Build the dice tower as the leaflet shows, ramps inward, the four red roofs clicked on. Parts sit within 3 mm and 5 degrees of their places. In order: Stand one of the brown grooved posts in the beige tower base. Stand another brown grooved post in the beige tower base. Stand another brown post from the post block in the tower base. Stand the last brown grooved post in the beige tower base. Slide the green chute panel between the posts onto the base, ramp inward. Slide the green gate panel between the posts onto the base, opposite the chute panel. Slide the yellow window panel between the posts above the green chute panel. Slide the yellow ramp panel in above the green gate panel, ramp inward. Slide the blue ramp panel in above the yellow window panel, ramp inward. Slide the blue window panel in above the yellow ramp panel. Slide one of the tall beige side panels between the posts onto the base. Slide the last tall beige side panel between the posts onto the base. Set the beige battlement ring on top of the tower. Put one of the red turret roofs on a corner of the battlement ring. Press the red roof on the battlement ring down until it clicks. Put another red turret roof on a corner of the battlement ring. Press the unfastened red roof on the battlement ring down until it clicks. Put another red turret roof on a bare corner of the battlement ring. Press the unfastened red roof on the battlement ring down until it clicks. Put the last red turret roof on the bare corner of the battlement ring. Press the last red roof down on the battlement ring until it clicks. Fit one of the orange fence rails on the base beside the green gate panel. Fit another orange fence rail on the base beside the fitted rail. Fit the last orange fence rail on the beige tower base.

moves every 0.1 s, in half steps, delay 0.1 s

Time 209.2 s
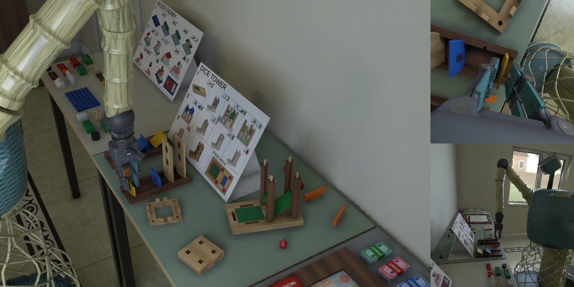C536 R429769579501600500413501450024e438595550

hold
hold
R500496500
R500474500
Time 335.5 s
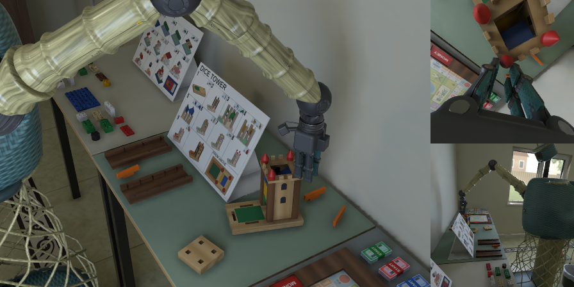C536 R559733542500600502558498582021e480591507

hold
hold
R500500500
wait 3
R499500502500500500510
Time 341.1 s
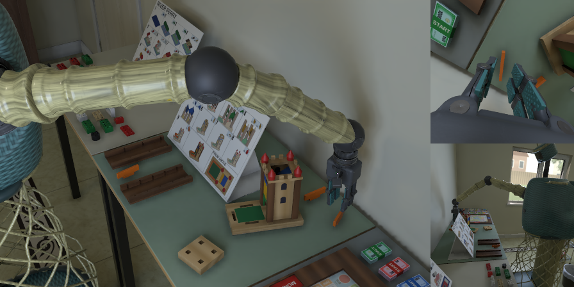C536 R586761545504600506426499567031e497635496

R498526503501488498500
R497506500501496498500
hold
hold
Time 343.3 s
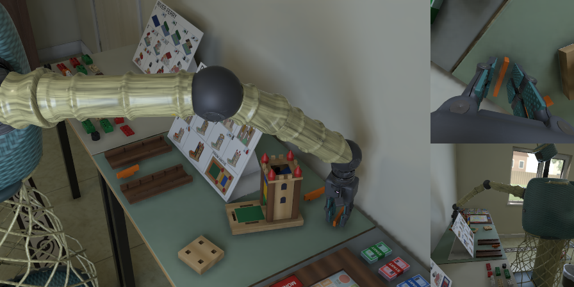C536 R586776546505600509415499553031e499645498

R498496499
hold
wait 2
R500498500497498500469
hold
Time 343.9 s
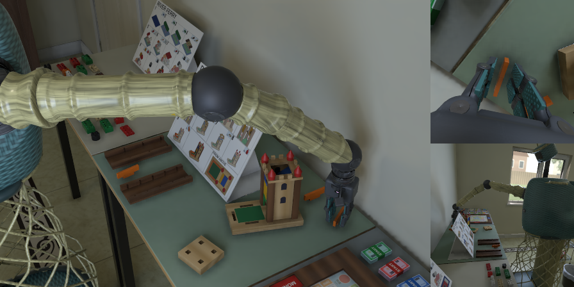C536 R586776546505600509415499553031e499645498

R499500502500500500500
hold
hold
hold
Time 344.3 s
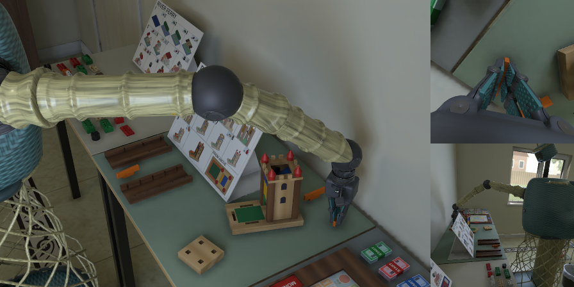C536 R586776545504600508415499553007e499645498

R499492492
R498480479500502500500
R487472453500510500500e486472452
R464474424500518500500
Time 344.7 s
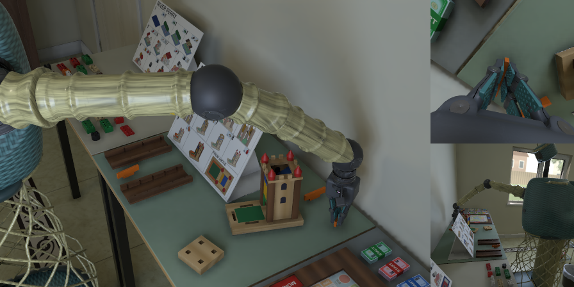C536 R586773542505600508416500554007e498643496

R438476412500526500500
R413476423500532500500
R394476444499536502500
R380478464499538502500e464412471
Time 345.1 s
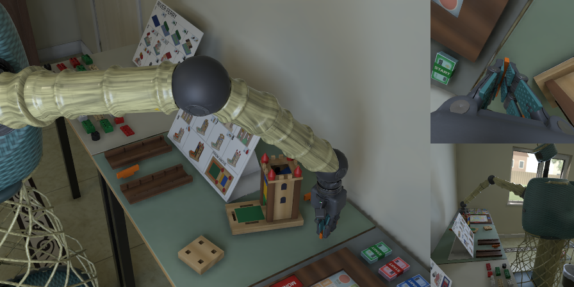C536 R571769525507599507429500571007e492630481

R375482480499540502500e469410502
R374486496499540502500e475408537
R376490513499540502500e483412574
R380494531499538502500e490418612
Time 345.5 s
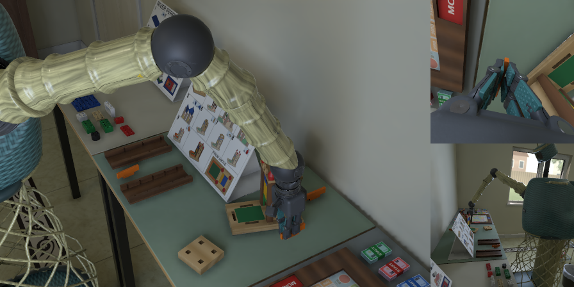C536 R547766521509599506450500587007e485610481

R392498552498536503500e496436641
R411502576498532503500
R437510578499526502500
R468516561500516500500
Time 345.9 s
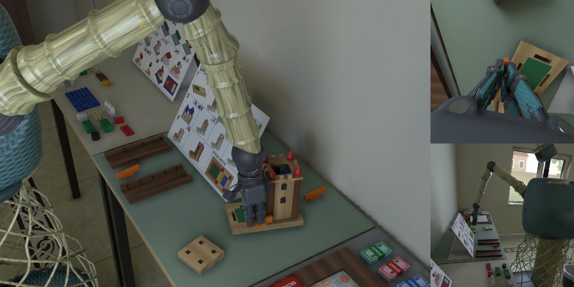C536 R522766534509600502478500598007e483595510

R488516533502508501500
R498508513
hold
hold
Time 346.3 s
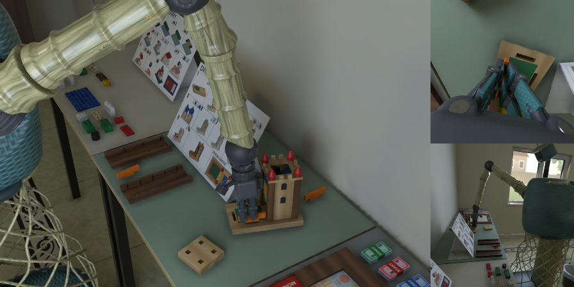C536 R519768540508600502484499599007e484596523

hold
hold
hold
R500502500
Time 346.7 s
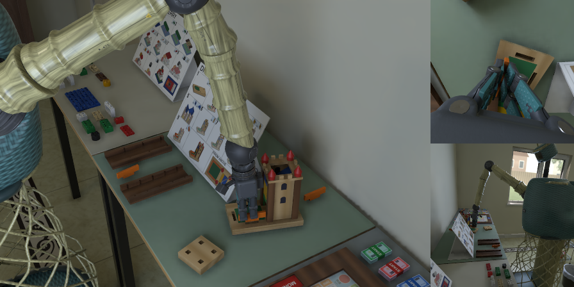C536 R519768540508600502483499599007e484596523

R499506502
R499506502
R499506502
R500506500
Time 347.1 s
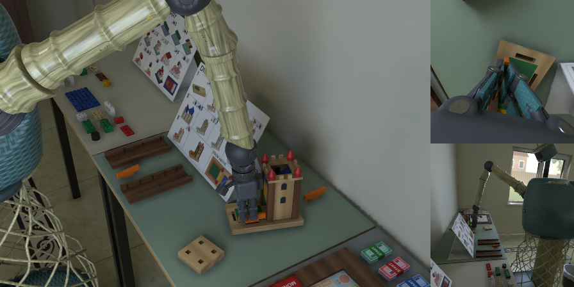C536 R519769540508600502483499599007e484596523

R500508500
R500508500
R499508502
R499510502
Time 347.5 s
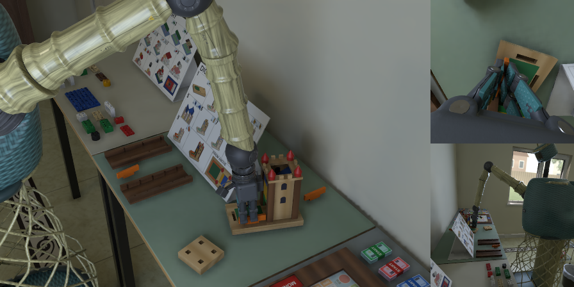C536 R520771540509600502483500599007e485598524

R500508500
R500504500
R498502499501502498500
hold
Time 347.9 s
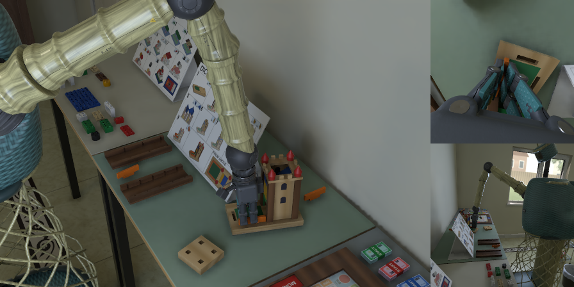C536 R520772540508600502484499599007e486599524

R499502502
R500500500
hold
hold
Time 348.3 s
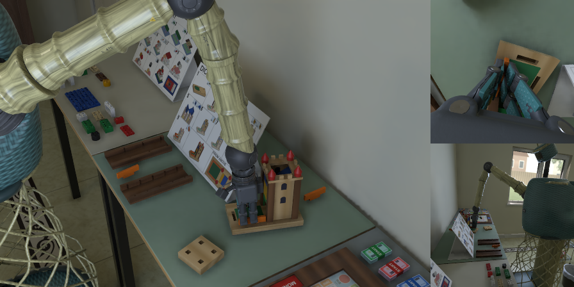C536 R520772540509600502484499599007e486599525

hold
R500500500500500500524
hold
hold
hold
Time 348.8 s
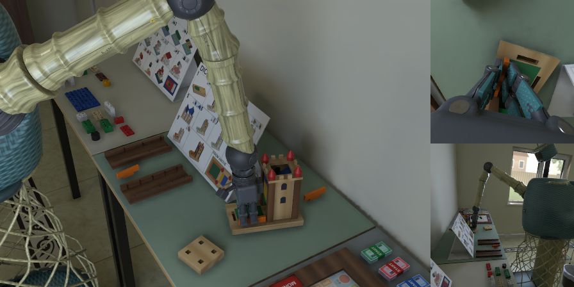C536 R520772540508600502484499599021e486599524

R499496502
R497472500
R494440498
R488406496
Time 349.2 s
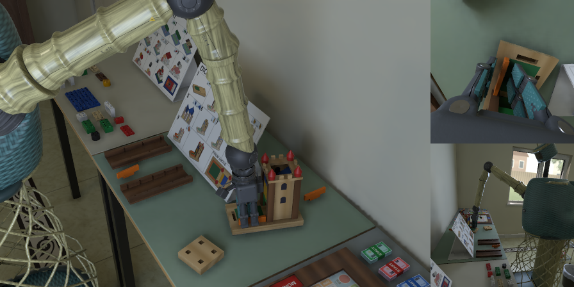C536 R520770540509600502484499599032e485597523

R483380493
R482372491
R484376491e425416427
R506390502499496502500e439440425
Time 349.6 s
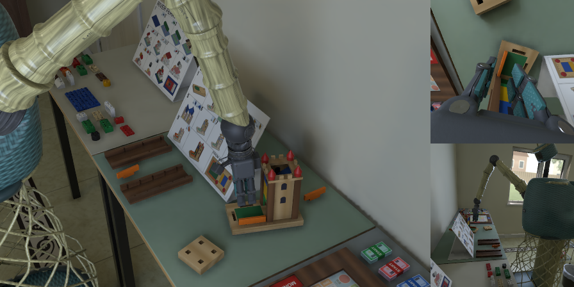C536 R516746539509600503484499599032e471578513

R534404515499494502500
R567420530499492504500
R594434547499488504500
R610454554499486504500e535540486
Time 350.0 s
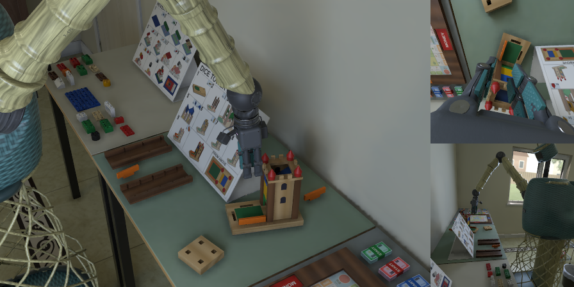C536 R521726540509600503481499598032e462569499

R616470558498484503500e551554505
R617486561498484503500e561566522
R615502563498484503500e564574537
R611524562500484503500
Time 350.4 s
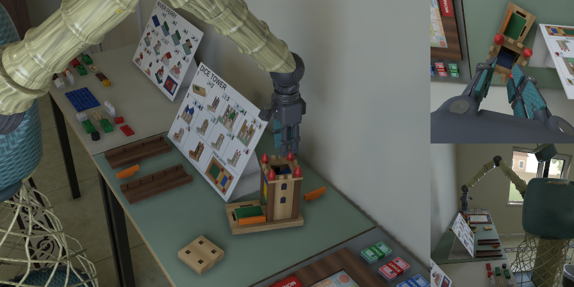C536 R548716554504600502469500595032e472580500

R605546560500486503500
R590574554499486502500
R568598550500486500500
R537618537498486499500
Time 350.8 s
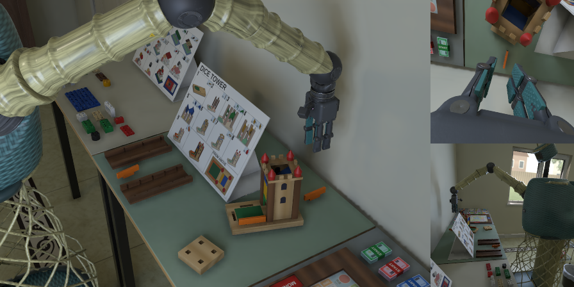C536 R571726566500600501458499591032e486601512

R512628524498488499500e539594538
R495630516e531586525
R487628511501498498500
R485606507
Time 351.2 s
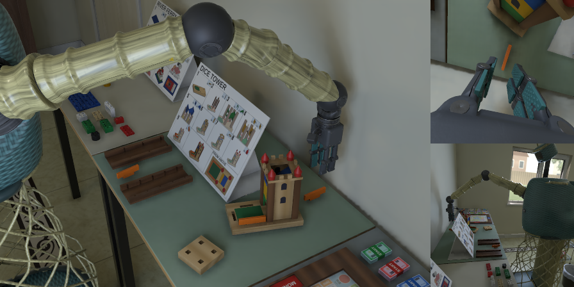C536 R576752572499600500451500587032e495622521

R488576506
R493540502
R496514499
R497502500
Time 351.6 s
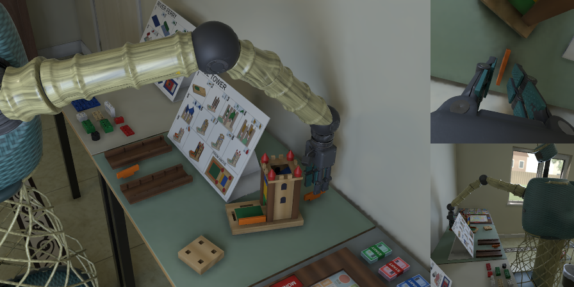C536 R574770573499600500451499587032e498632525

hold
hold
hold
R500512500
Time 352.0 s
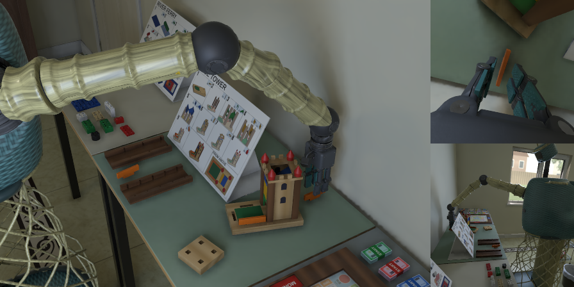C536 R574770573500600500451499587032e498632525

R499526502
R497528500
R499520502
R499510502
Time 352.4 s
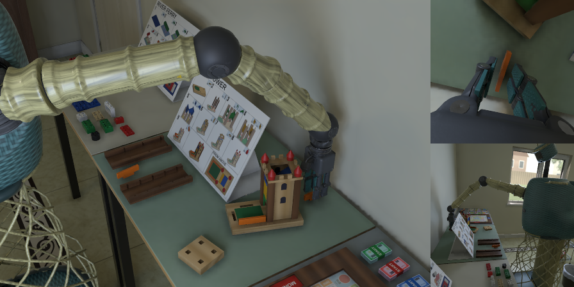C536 R574775573499600500451499587032e499636526

hold
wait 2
R500500500500500500469
hold
hold
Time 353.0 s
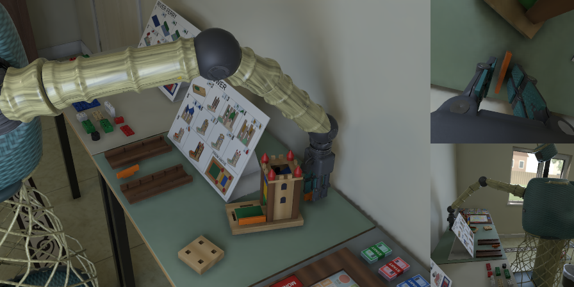C536 R574776573499600500451499587032e499637527

hold
hold
hold
R500482500
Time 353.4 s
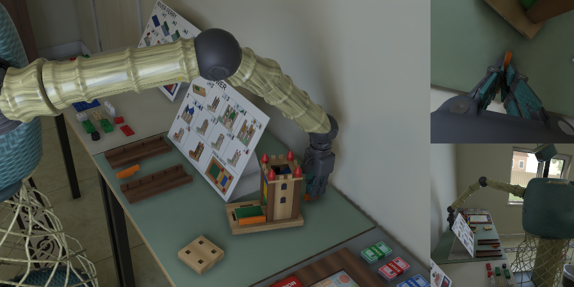C536 R574776573499600500451499587007e499637527

R504452498
R508418496
R509392494e484436471
R513380492500500500500
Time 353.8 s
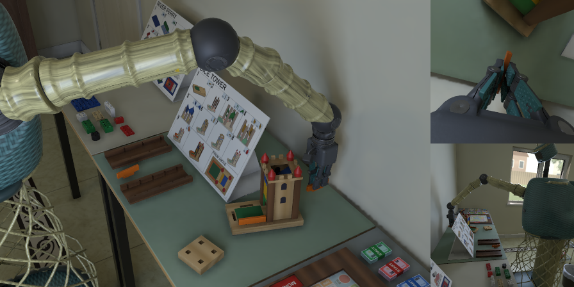C536 R575767573500600501451499587007e497630525

R514378491
R506378489499494502500
R489380487499484502500
R464388481500472500500e467424443
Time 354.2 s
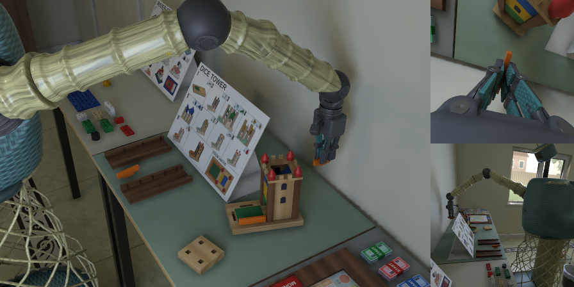C536 R577737570500600501448499585007e493614518

R436402473500464500500e459420428
R415420467499460502500e453422423
R401438466499458502500e449432420
R389458465499456502500e449442418
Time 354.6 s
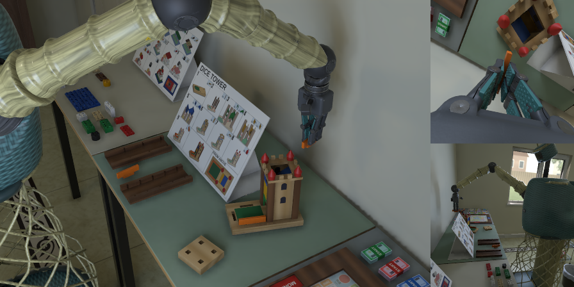C536 R562717564501600501427500568007e483596504

R383476463498454503500e451454419
R383492463498452503500
R383512463499450502500
R386532466500452503500e472492437
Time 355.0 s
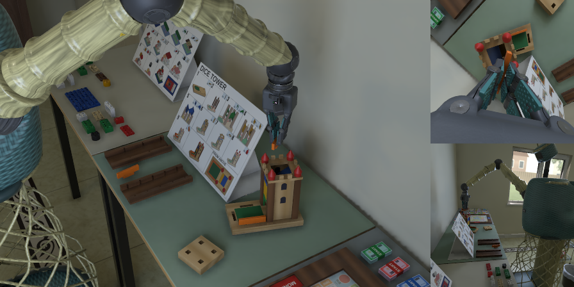C536 R540712557501600500409501542007e472585486

R392554468498454503500e485506449
R409576475499454502500
R428596479499458502500
R449608488499464502500e537544510
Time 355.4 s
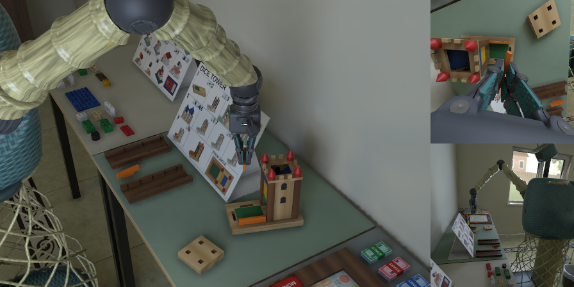C536 R515726550501600500400501503007e468585476

R472616494500468500500
R488620496502478501500
R497618498e553562549
R497600500501498498500e544554548
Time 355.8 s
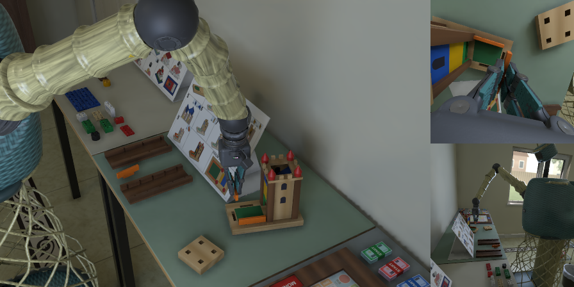C536 R510752548499600500401499483007e478596482

R499572502e532540538
R500542500
R500516500
hold
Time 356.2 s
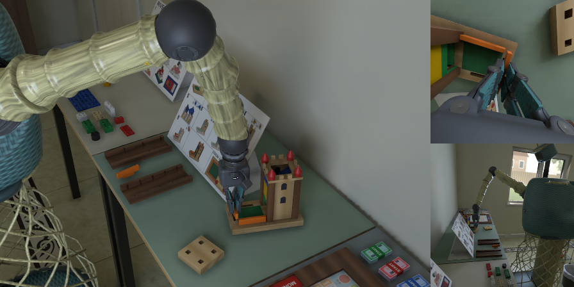C536 R510766548500600500401500483007e486606490

hold
R497500500
R499504502
R499506502
R500508500
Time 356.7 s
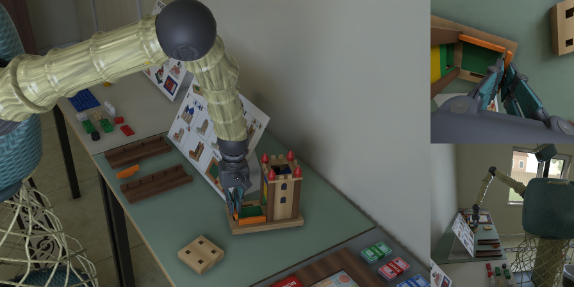C536 R510767548500600500401500483007e486606491

R500508500
R499508502
R499508502
R500508500
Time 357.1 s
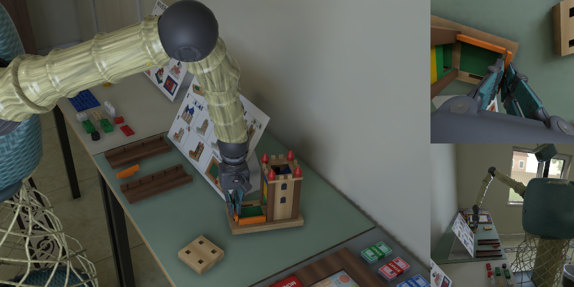C536 R510769548500600500401500483007e487607492

R500508500
R500510500
R499510502
R499508502
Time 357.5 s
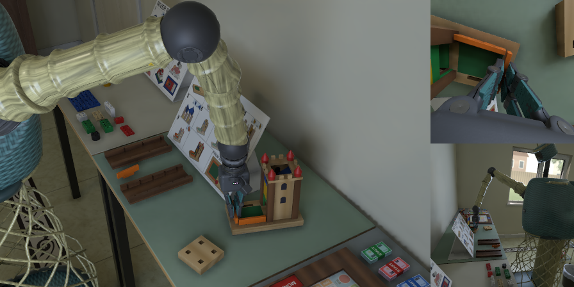C536 R510771548500600500401500483007e488609493

R500506500
hold
hold
hold
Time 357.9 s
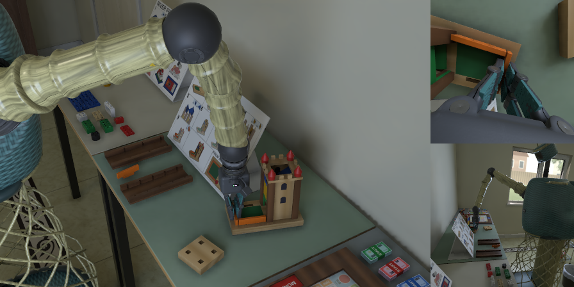C536 R510773548500600500401500483007e488610494

hold
R499500502500500500524
hold
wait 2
R498492499
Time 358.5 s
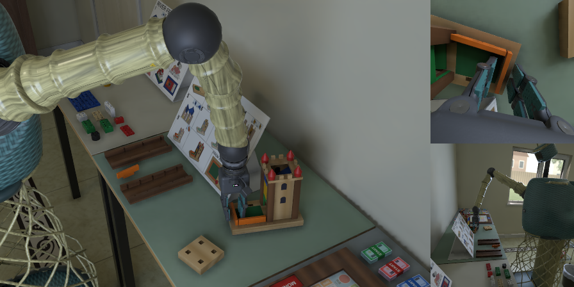C536 R510773548500600500401500483032e488610494

R498478499e491486488
R487466508500502500500e488474493
R466460522500508500500e484464511
R439464539501516498500e485454541
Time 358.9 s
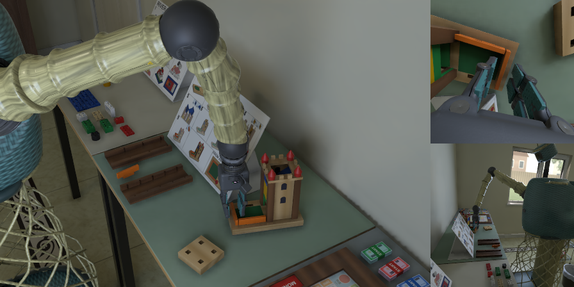C536 R509769549500600501401500484032e487606493

R414470556501524498500e486448577
R401478564502532501500
R399486562502534501500
R400492558503536502500e490480577
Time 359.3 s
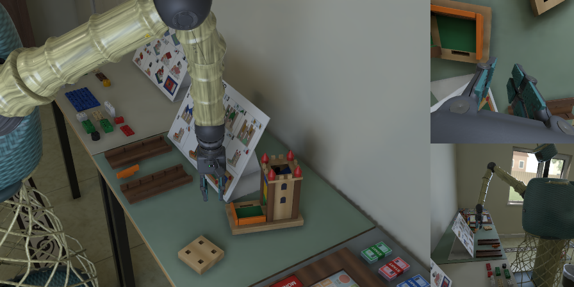C536 R492762559501600502400501502032e483595509

R403496558503538502500e512522497
R405498554504538501500e525542473
R403500558506540499500e527546497
R397500566504542498500e529552519
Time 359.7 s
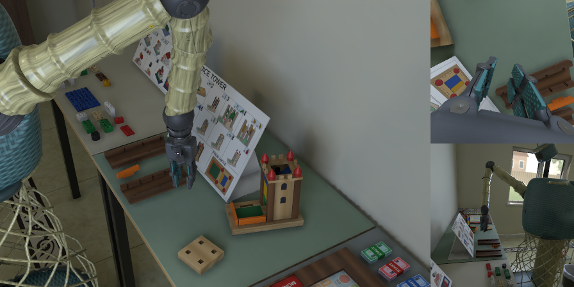C536 R470761572501600503404500529032e484597516

R393502570503544500500
R393504568504544501500
R395510562506542499500
R395516562504540498500
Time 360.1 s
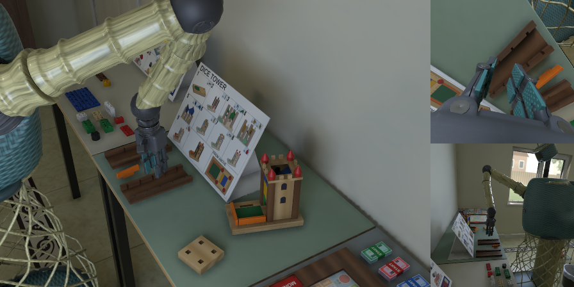C536 R447761586504600504419501558032e490609525

R399522562503536500500
R411528556503530500500
R441534536503520500500
R470534517503510500500
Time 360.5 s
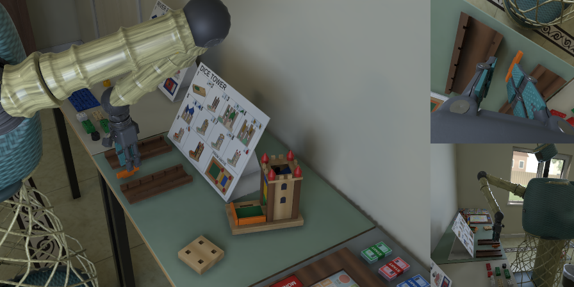C536 R425765599507600504437501578032e494627546

R489522504502504501500
R497508500
R500500500
hold
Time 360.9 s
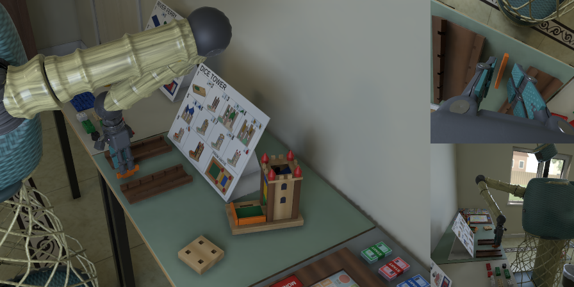C536 R421770602507600505441500581032e494634551

hold
hold
hold
R500502500
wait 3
R501508498
